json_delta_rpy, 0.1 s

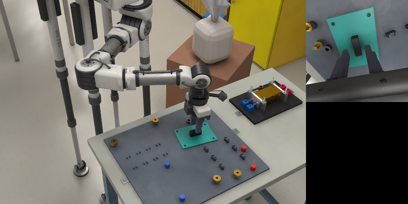R 656 -94 53, 0 0 -100, 90 -43 0, 32. Base. Camera 1258 -885 1038, -54 52 -66, 70 72 0

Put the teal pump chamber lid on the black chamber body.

{"arm": {"position": {"x": 0.3, "y": 0.2, "z": -7.8}}}
